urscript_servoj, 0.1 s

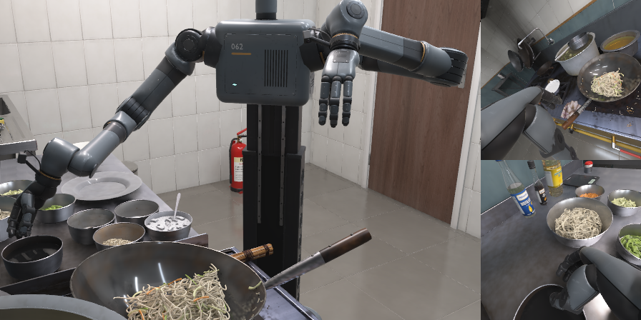R joints 10 43 -14 82 16 -69 147, 597 -518 77, 68 11 -73, -36 -81 -46, 30, tips 17 24 124, 26 71 124, 6 70 124, -15 71 121. L joints 23 80 -7 142 65 -88 59, 481 237 398, 0 0 -100, -100 0 0, 96, tips 17 13 122, 29 -106 123, 6 -107 125, -18 -107 121. Torso joints 792. Camera 1516 314 636, -91 -25 -32, -26 97 -1
servoj([0.1663, 0.7456, -0.2367, 1.4285, 0.2769, -1.1985, 2.5647]) # right
rq_move(174) # right
set_thumb([0.017, 0.024, 0.124]) # right
set_index([0.026, 0.071, 0.124]) # right
set_middle([0.006, 0.070, 0.124]) # right
set_ring([-0.015, 0.071, 0.121]) # right
servoj([0.4059, 1.3882, -0.1170, 2.4868, 1.1328, -1.5315, 1.0294]) # left
rq_move(0) # left
set_thumb([0.017, 0.013, 0.122]) # left
set_index([0.029, -0.106, 0.123]) # left
set_middle([0.006, -0.107, 0.125]) # left
set_ring([-0.018, -0.107, 0.121]) # left
set_torso([0.792])

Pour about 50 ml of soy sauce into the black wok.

servoj([0.1699, 0.7206, -0.2600, 1.3687, 0.2526, -1.1427, 2.5785]) # right
rq_move(192) # right
set_thumb([0.017, 0.026, 0.124]) # right
set_index([0.026, 0.067, 0.124]) # right
set_middle([0.006, 0.067, 0.124]) # right
set_ring([-0.015, 0.067, 0.121]) # right
servoj([0.4015, 1.3879, -0.1170, 2.4882, 1.1297, -1.5295, 1.0297]) # left
set_torso([0.793])
